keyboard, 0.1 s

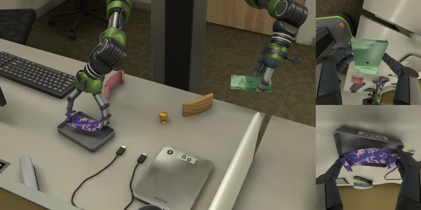R -234 845 1001, -12 94 -33, 94 0 -33, 119, tips 0 -68 146, 12 68 147, -12 68 147. L 322 753 1059, -27 96 6, -19 1 -98, 59, tips 0 38 145, 12 -39 146, -12 -39 146. Base. Camera 907, 0 62 78, 100 0 0

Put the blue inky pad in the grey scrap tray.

R> x15 L> x15
